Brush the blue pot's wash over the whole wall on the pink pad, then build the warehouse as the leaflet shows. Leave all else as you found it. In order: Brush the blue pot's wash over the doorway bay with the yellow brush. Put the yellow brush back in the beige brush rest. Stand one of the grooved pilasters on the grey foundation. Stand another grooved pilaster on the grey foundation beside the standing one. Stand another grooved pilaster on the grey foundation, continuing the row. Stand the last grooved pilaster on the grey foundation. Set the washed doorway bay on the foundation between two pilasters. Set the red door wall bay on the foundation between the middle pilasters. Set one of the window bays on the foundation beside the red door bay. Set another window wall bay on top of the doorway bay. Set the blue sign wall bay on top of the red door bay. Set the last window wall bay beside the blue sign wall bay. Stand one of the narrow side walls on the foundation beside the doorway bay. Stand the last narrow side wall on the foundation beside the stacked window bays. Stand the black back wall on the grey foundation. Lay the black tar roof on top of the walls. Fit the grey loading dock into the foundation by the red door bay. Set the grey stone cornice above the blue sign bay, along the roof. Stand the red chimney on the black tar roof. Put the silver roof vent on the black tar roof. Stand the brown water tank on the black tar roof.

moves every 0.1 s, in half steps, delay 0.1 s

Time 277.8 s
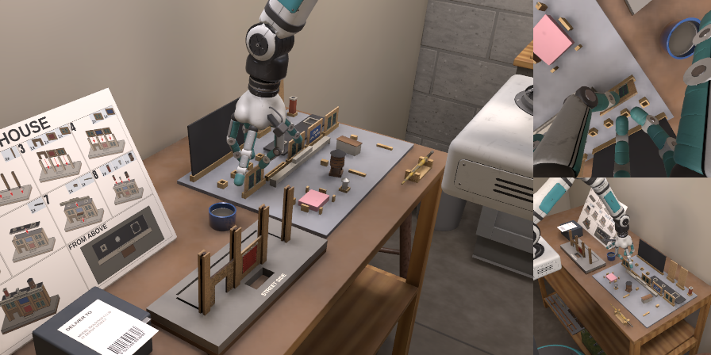C530 R495649534492600504416491553023t500480647i613463629m512516647r488516647l388464629e550503498

R504502508
hold
hold
R501508498500498500500t500503500m499498500r502498500
R501518498t500506500m497496500r504495500
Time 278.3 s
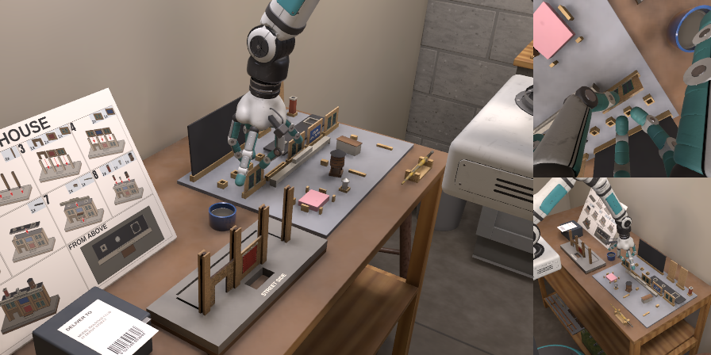C530 R496650535492600505415490553023t500481647i613463629m512516647r488516647l388464629e549504499

R501520498m497496500
R503516500t500506500m496496500r504495500
R503510500t500506499m496495499r504495499
Rt500506499r504495499
Rt500506500m497495500r504495500
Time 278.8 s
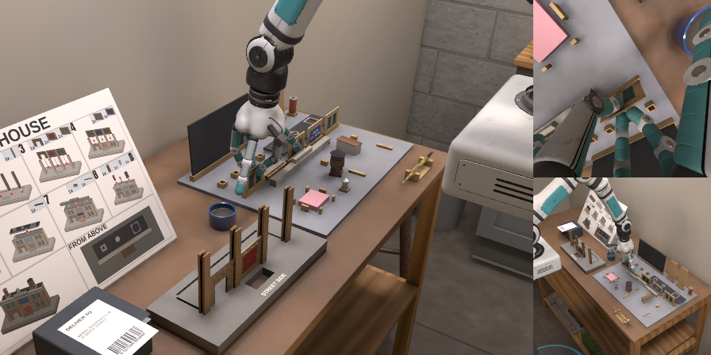C530 R495654535492600505415490552006t500490646i613463629m507510647r493509647l388464629e548507500

Rm497496500r504495501
Rt500499500m496495501r501499499
Rt500504497m497497497r503496496
Rt500509494i497501502m494493494r506492493l504501504
R503496500t500515491i494502505m492491490r509489491l506502505
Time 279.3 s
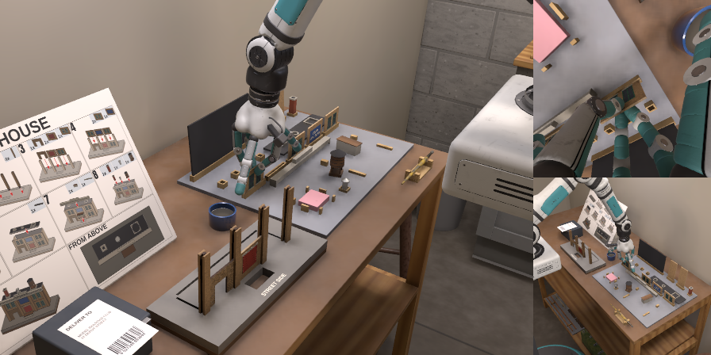C530 R495654535492600505415490552002t500492647i612464630m507507648r494507647l388464630e548507500

R503486500i494502505
R502474501i494502505m492490492r509489492l506502505
R502470501i494502505l506502505
R503474500i494502505l506502504
R503484500i494502504l506502504
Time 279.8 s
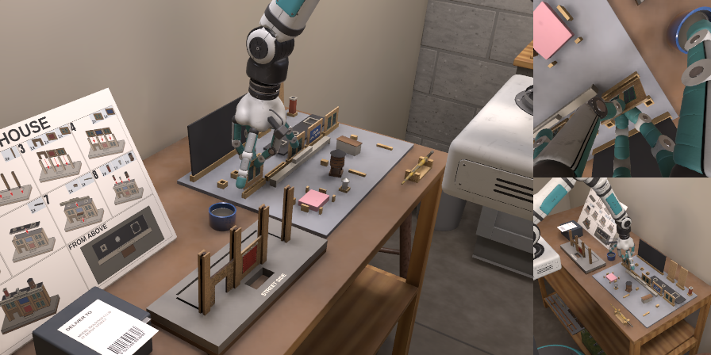C530 R495649535492600505415490552001t500493646i603467637m507507647r494507647l397467638e550503498

Ri494502504l507502504
Ri495502503m492491493l507502504
R502498501i494502503l507502504
R504496498i495502503l507502504
R504486481i495501503l506502503
